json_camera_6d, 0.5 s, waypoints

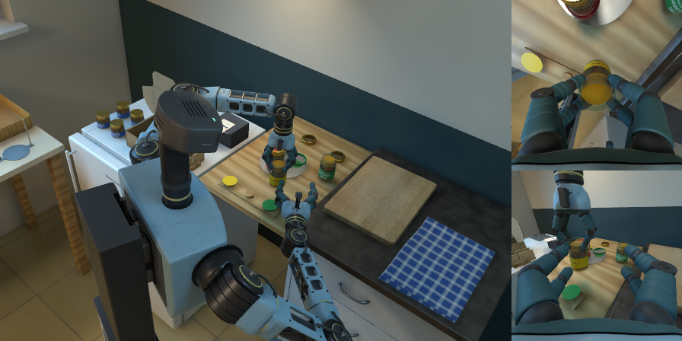R 124 57 1492, 8 -64 77, 100 9 -3, 75, tips 19 -46 131, 19 46 131, -19 46 131, -19 -46 131. L 77 -21 1613, -6 76 64, 98 18 -13, 28, tips 19 22 130, 19 -23 130, -19 -23 131, -19 22 130. Base. Camera 1158, 5 -77 -64
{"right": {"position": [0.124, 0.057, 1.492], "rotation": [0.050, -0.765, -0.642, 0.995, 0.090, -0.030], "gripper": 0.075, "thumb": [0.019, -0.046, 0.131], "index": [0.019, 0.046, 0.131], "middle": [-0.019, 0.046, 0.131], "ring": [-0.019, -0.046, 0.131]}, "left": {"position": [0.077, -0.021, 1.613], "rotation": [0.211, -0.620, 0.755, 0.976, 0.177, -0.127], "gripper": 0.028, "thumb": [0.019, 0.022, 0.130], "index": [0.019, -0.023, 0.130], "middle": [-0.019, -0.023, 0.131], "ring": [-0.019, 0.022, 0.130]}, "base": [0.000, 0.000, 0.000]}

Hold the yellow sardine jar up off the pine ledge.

{"right": {"position": [0.124, 0.057, 1.491], "rotation": [0.050, -0.765, -0.642, 0.996, 0.090, -0.030], "gripper": 0.076, "thumb": [0.019, -0.046, 0.131], "index": [0.019, 0.046, 0.131], "middle": [-0.019, 0.046, 0.131], "ring": [-0.019, -0.045, 0.131]}, "left": {"position": [0.128, -0.012, 1.491], "rotation": [0.050, -0.635, 0.771, 0.997, 0.072, -0.006], "gripper": 0.013, "thumb": [0.018, 0.006, 0.124], "index": [0.020, 0.004, 0.118], "middle": [-0.018, 0.005, 0.119], "ring": [-0.018, -0.005, 0.118]}, "base": [0.000, 0.000, 0.000]}
